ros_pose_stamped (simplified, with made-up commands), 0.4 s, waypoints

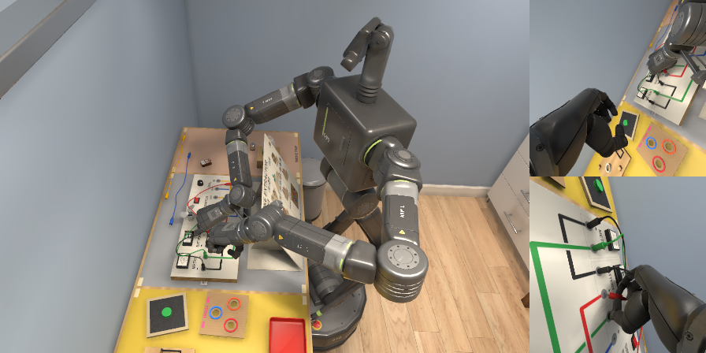R 495 -58 43, 16 -42 -89, 97 25 6, 1, tips 17 35 106, 19 57 108, 7 45 63, -10 43 56, -22 42 51. L 486 196 250, 19 8 -98, -65 76 -7, 9, tips 18 -30 106, 18 -64 108, 6 -44 74, -10 -40 66, -21 -39 59. Base. Camera 599 761 1118, -26 -66 -70, -94 34 4
right_pose: {position: {x: 0.4950, y: -0.0575, z: 0.0427}, orientation: {x: 0.602, y: 0.764, z: -0.118, w: 0.197}}
right_gripper: {position: 0.0011}
right_thumb: {thumb_x: 0.0169, thumb_y: 0.0349, thumb_z: 0.1056}
right_index: {index_x: 0.0191, index_y: 0.0566, index_z: 0.1081}
right_middle: {middle_x: 0.0067, middle_y: 0.0452, middle_z: 0.0630}
right_ring: {ring_x: -0.0104, ring_y: 0.0429, ring_z: 0.0565}
right_little: {little_x: -0.0220, little_y: 0.0419, little_z: 0.0512}
left_pose: {position: {x: 0.4863, y: 0.1959, z: 0.2501}, orientation: {x: -0.347, y: 0.932, z: 0.003, w: 0.102}}
left_gripper: {position: 0.0092}
left_thumb: {thumb_x: 0.0178, thumb_y: -0.0298, thumb_z: 0.1060}
left_index: {index_x: 0.0176, index_y: -0.0644, index_z: 0.1076}
left_middle: {middle_x: 0.0061, middle_y: -0.0435, middle_z: 0.0744}
left_ring: {ring_x: -0.0098, ring_y: -0.0401, ring_z: 0.0660}
left_little: {little_x: -0.0214, little_y: -0.0390, little_z: 0.0595}
base: {forward: 0.0000, left: 0.0000, turn_left: 0.000}

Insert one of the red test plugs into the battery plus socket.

right_pose: {position: {x: 0.4918, y: -0.0498, z: 0.0431}, orientation: {x: 0.602, y: 0.765, z: -0.118, w: 0.198}}
right_gripper: {position: 0.0000}
right_thumb: {thumb_x: 0.0184, thumb_y: 0.0427, thumb_z: 0.1015}
right_index: {index_x: 0.0204, index_y: 0.0476, index_z: 0.1031}
right_middle: {middle_x: 0.0066, middle_y: 0.0453, middle_z: 0.0629}
right_ring: {ring_x: -0.0104, ring_y: 0.0430, ring_z: 0.0561}
right_little: {little_x: -0.0215, little_y: 0.0420, little_z: 0.0514}
left_pose: {position: {x: 0.4866, y: 0.1962, z: 0.2500}, orientation: {x: -0.347, y: 0.932, z: 0.004, w: 0.102}}
left_gripper: {position: 0.0093}
left_thumb: {thumb_x: 0.0177, thumb_y: -0.0293, thumb_z: 0.1063}
left_index: {index_x: 0.0174, index_y: -0.0643, index_z: 0.1076}
left_middle: {middle_x: 0.0060, middle_y: -0.0435, middle_z: 0.0752}
left_ring: {ring_x: -0.0098, ring_y: -0.0397, ring_z: 0.0659}
left_little: {little_x: -0.0212, little_y: -0.0390, little_z: 0.0595}
base: {forward: 0.0000, left: -0.0002, turn_left: 0.000}
